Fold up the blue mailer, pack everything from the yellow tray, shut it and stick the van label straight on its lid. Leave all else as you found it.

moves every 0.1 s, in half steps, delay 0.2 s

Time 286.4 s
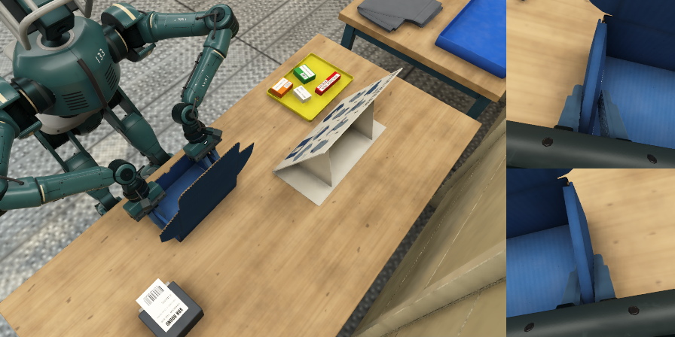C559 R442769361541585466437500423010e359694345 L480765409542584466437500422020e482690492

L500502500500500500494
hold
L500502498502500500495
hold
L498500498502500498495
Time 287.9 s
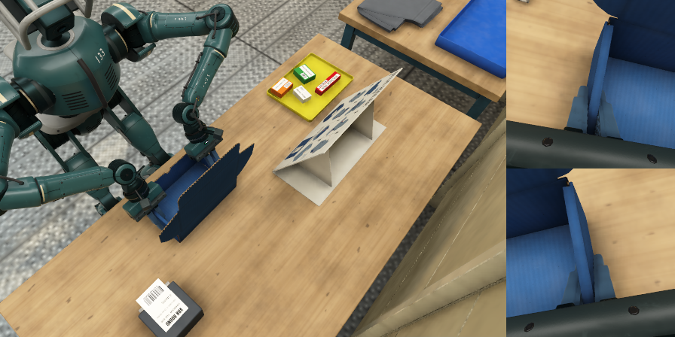C559 R442769361541585466436500423010e359694345 L481765410542584466437500422009e482690493

R497530510498498498500 L495544505502500502500e501516490
R494536511 L495540505
R494538511
hold
R494536511
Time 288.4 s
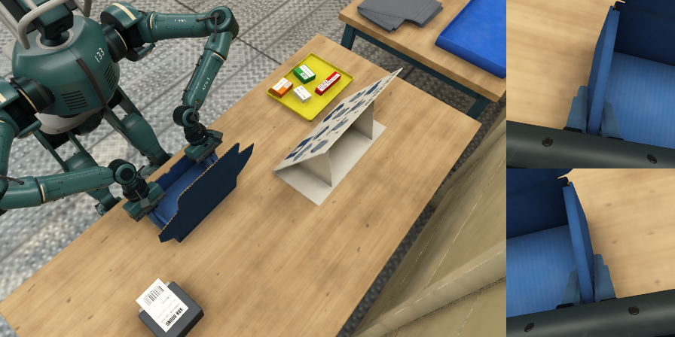C559 R442769361541584465436500423010e359695345 L480769410542584466437500422010e482692492

hold
hold
R495538509493496503512 L497538504503500490512
R493542507487496506500 L497540504510500487500
R495542507487498504500 L497540504508500489500
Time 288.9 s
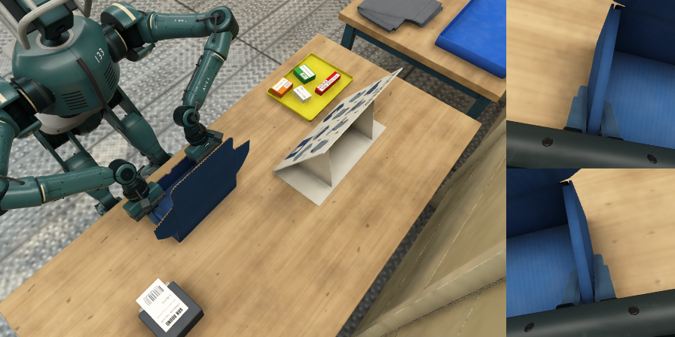C559 R442769361541584465436499423010e360695346 L480769410541585467437500422010e482692492

hold
hold
R497534508494502497513 L496532499497498491513
R499508508499502494500 L496506497492498497500
R499474510504502488500 L492472499488498502500
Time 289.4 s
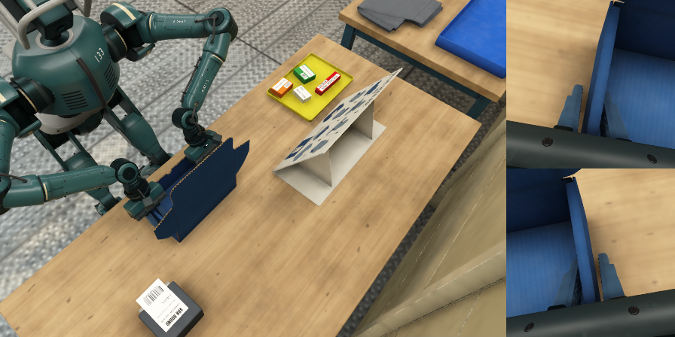C559 R441769361538585464438495421022e361694346 L480770411543586471437505423022e482692489

R490436511503504492500 L489434506493496503500e496466528
R482406515504504503500 L482406515501498506500e490446529
R471410518508502511500 L474412522508500511500e488448527
R467424521512500516500 L472424528512500514500e488458525
R462432523514500516500 L469434532514500516500e489466523
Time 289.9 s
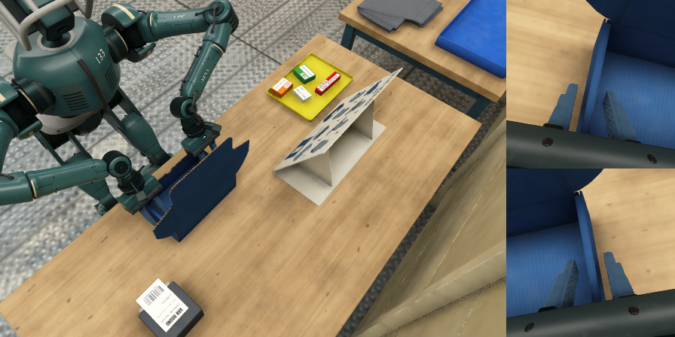C559 R439758364539587469437500422035e355689346 L477758412538587469437500422035e481686495

R462440523512500516500 L469442532514500516500
R476466515508500511500 L481466521
R491490505 L493488507503500505500
hold
hold
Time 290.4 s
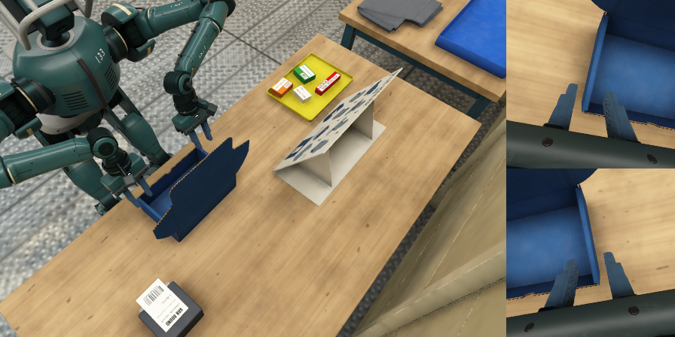C559 R430742370527594478438500422035e350681347 L470742420527594478437500422035e479678501

hold
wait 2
L500504498
hold
L500502500
hold
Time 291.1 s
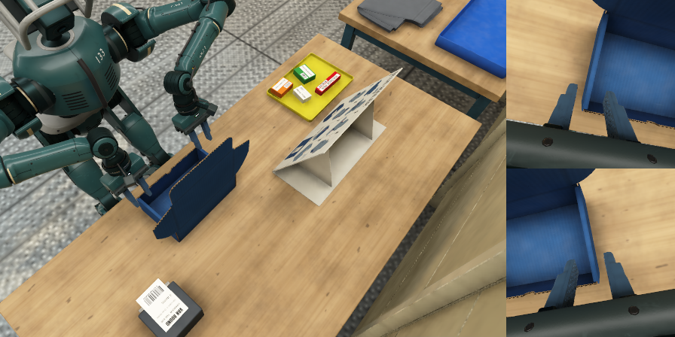C559 R430742370527594479437500422035e350681347 L470743419526594478437500422035e479678501

hold
R461500488502500502500 L529492537502498500540
R423498476503500505500 L556486573502494502540
R401496471507502509500e405512488 L567482595501490504540e500520609
R401500471512502516500e410514493 L567484595503488505540e493520602
R401500471513502518500 L569482593503488505540e488524593
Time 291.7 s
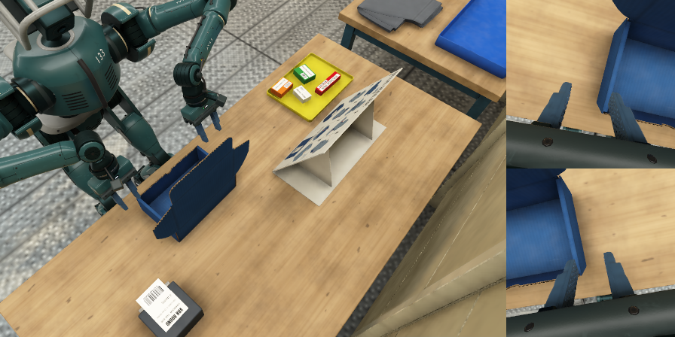C559 R420742367525595480437500422035e342682345 L477741429526594479439499421054e479680510

R399500471513502518500 L569482591503488505533e485528587
R399498473510502514500 L567484593503486505500e482530580
R407498472507502509500 L567482593505486507500e481530572
R440500483 L567482593505486507500e480532564
L569482593503486505500e480532556
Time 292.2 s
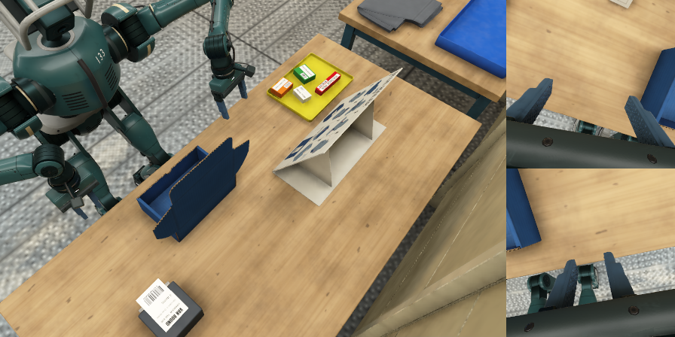C559 R395742359513599490436501423035e318689345 L494736453523596484448498414099e476686534

L569484593503486505500e479526547
R500500498500500502500 L569482593505486505500
L567482593505486505500
R500500500 L567482593503486505500
L567482593503486505500
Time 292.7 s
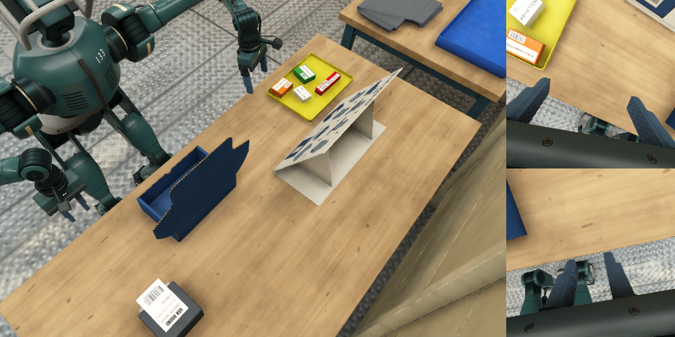C559 R390742358511599491436500423035e311692346 L511732477519598490459499409100e471694548

L567482591505486505500
L567482591505486505500
L567484591505486505500e500492498
L567482593503490505500e501486494
L564482586502494502500e506486489
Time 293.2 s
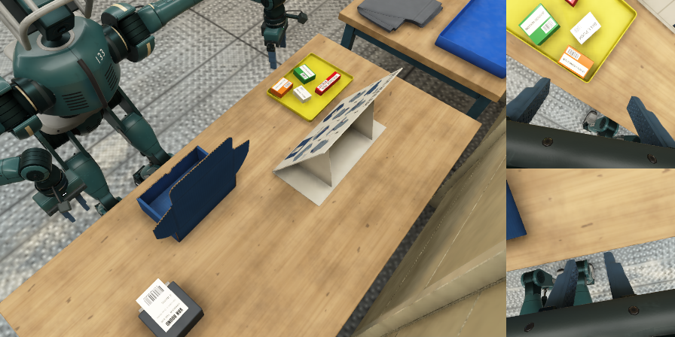C559 R390742358511599491436500423035e311692346 L529727501515599494471499404100e469698552

L540488555e505492491
L517496519502498498500e501494496
hold
hold
L512518504500514498494
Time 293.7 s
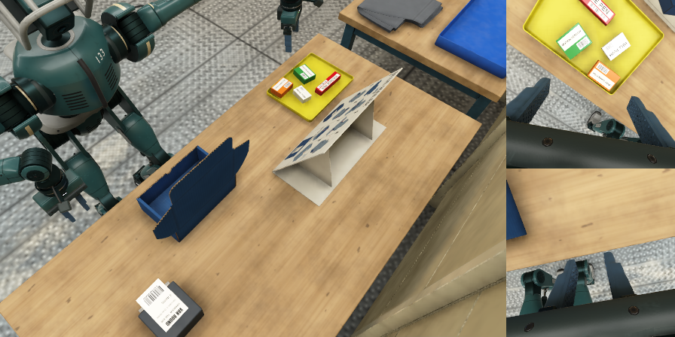C559 R390742358511599491436500423035e311692346 L539724516513599496475499403100e469695551

L523538509499528496500
L528552512497534493494
L528550512495534493500
L528550512497534495494
L528548512497534495500
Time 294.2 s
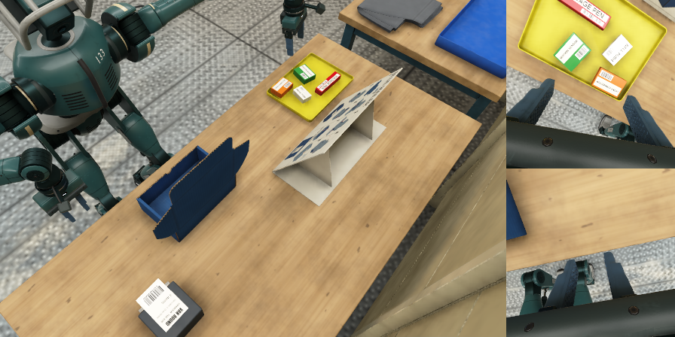C559 R390742358511599491436500423035e311692346 L543732517515599492457499410090e469697552

L529548510497536493494
L527548512497534493500
L527550512497534493495
L528550512497534495500
L530552513497532495500
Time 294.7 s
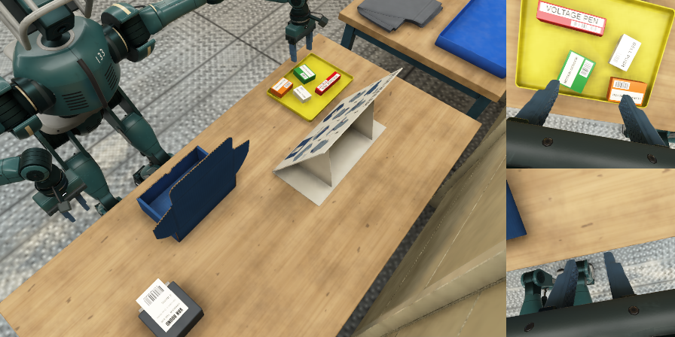C559 R390742358511599491436500423035e311692346 L550745521515598484431499427073e471700551

L528550512499526496500
L519534509499516496500
hold
hold
hold
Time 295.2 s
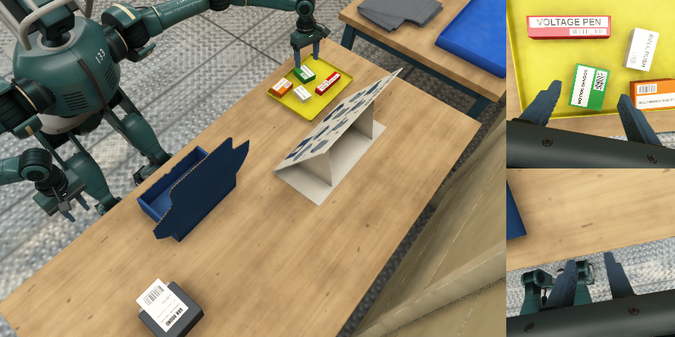C559 R390742358511599491436500423035e311692346 L557756523514597478417500444073e474703545

hold
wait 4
L498542500
L498580498500498500500e504516499
L500582500
L500550498
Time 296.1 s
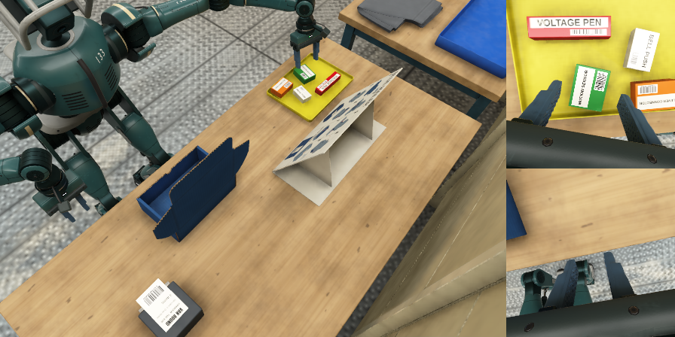C559 R390742358511599491436500423035e311692346 L556758523515597478417500444073e474704546

L500522500
L500508500
hold
L500500500500500500494
hold
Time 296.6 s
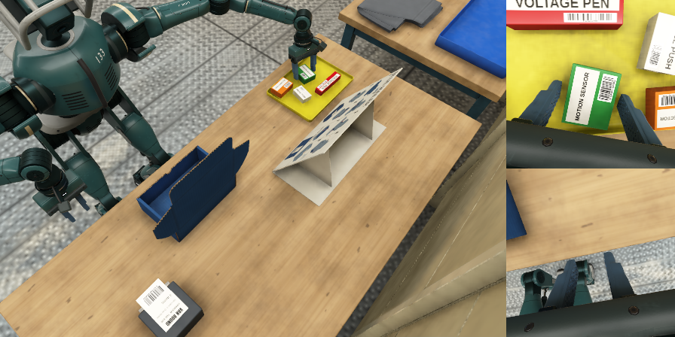C559 R390742358511599491436500423035e311692346 L557771523515597478418500443073e475706545

L500500500500500500494
L498500500500500500494
hold
L500500500500500500494
hold
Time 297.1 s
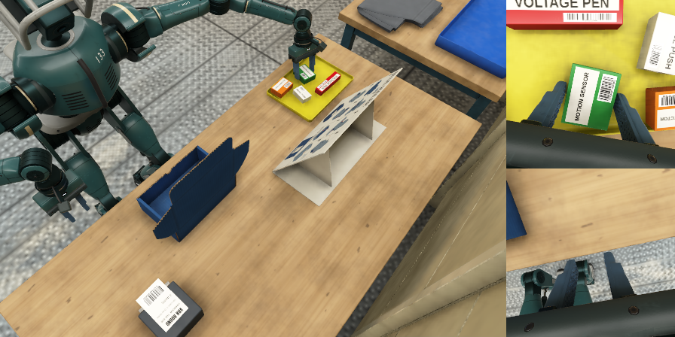C559 R390742358511599491436500423035e311692346 L556771523515597478418500443061e475706545

L500500500500500500494
hold
hold
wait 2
L500456500
L498410498
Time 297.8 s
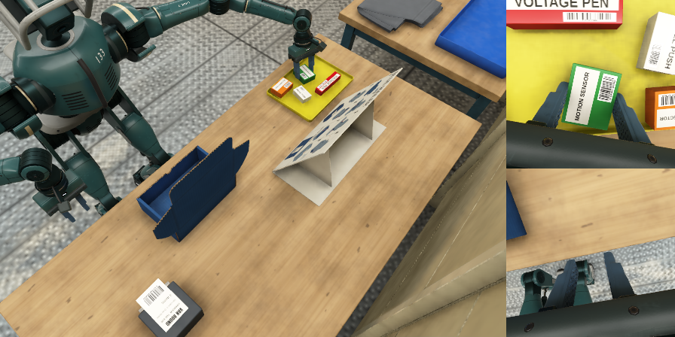C559 R390742358511599491436500423035e311692346 L556771523515596478418500443055e475706545

L493386491500498500500
L485392482500496502500
L473404464500494502500e488472512
L462420444500494500500e490478515
L452444426500496500500e487488516
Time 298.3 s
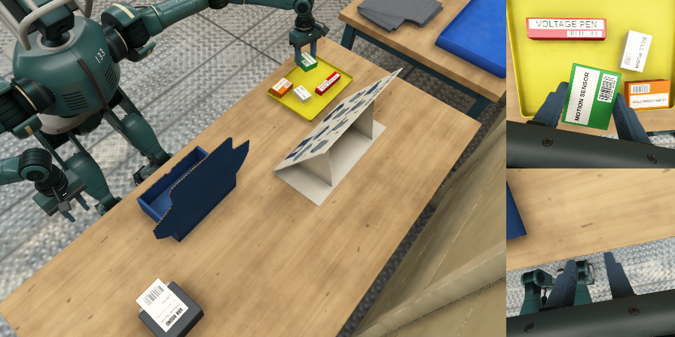C559 R390742358511599491436500423035e311692346 L555751521515597479418500442055e473702547

L444468415500496502500e490496513
L441486408500496502500e495496505
L439496406500496502500
L439500406498496502500
L439500406498496502500
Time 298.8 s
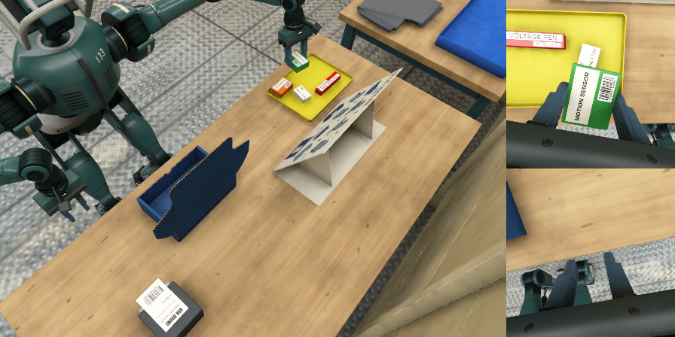C559 R390742358511599491436500423035e311692346 L543738502516597480421501438055e470698551

L439500406498496500500
L439500406500496500500
L439500408500494502500e515474468
L439500406e516470462
L439500406498496500500e517470456
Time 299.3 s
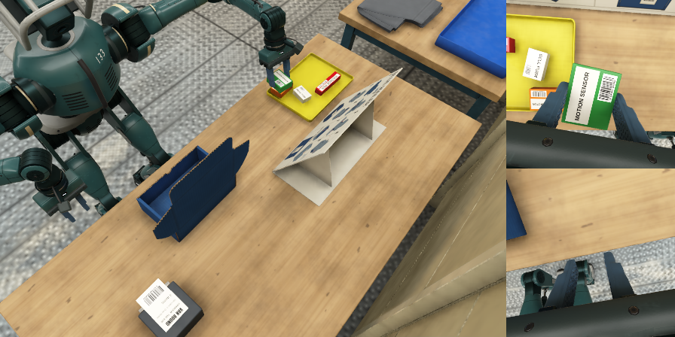C559 R390742358511599491436500423035e311692346 L527737478517597481424501435055e472697547

L437502408500496500500e518472450
L439500408500496502500e519470442
L439498406498496502500e518470436
L439498406498494500500e515470429
L439500408500494500500e511470423
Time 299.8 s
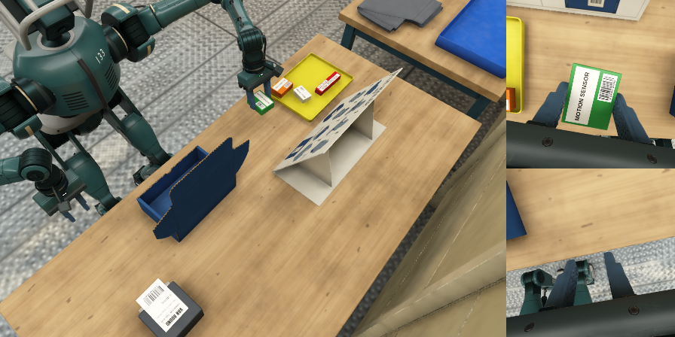C559 R390742358511599491436500423035e311692346 L511737454518597482427500432055e477689535

L439500408500496500500e508472418
L439498406500496500500e505474414
L439500408498496502500e499476411
L439500406498496502500
L439500408500496500500
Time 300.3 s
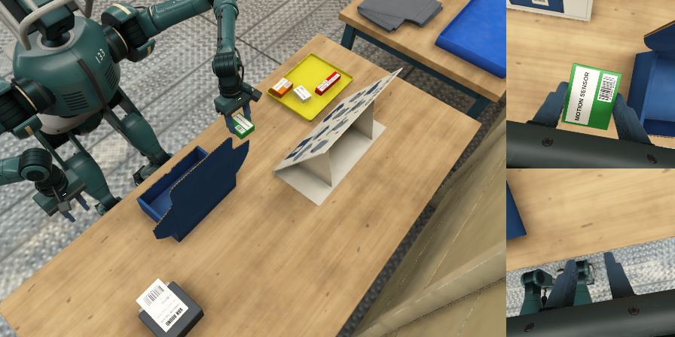C559 R390742358511599491436500423035e311692346 L496737430519597483430501428055e480681514

L439498408500496500500
L439500408498496500500e476486403
L439500408498494500500e470488405
L439504408e466496404
L441512410500496500500e463506408
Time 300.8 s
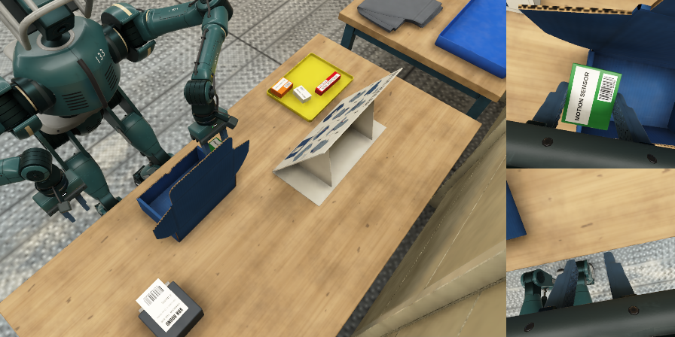C559 R390742358511599491436500423035e311692346 L480737406519597483433500426055e476677489

L449532424498496500500e468518418
L458550439498496500500e474526433
L479540467
hold
L500500500
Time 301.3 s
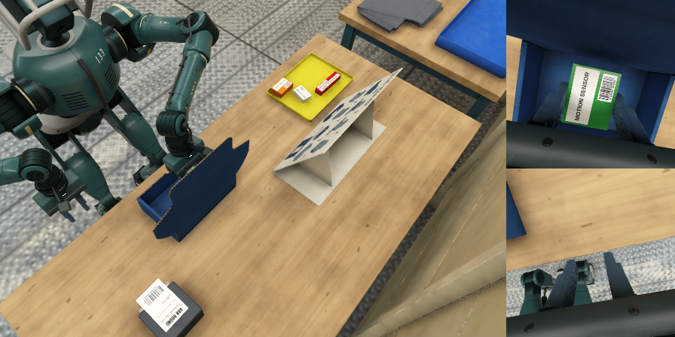C559 R390742358511599491436500423035e311692346 L466744385520597484437500423055e468679467

hold
L500506500
L504538501
L508576501
L506600503e510542487
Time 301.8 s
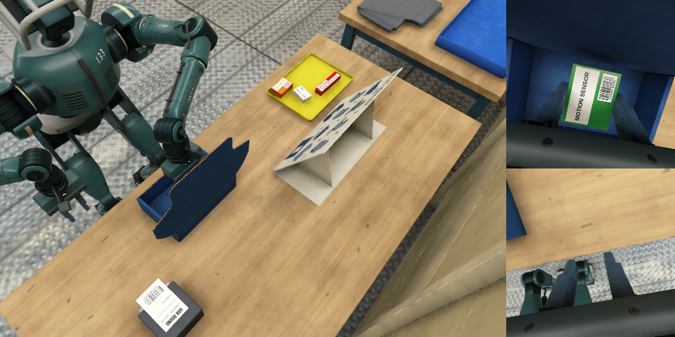C559 R390742358511599491436500423035e311692346 L465746383520596483437500423055e467680465

L502598502e506542485
L500576500e502534486
L500550500500500500510
L500524500
hold
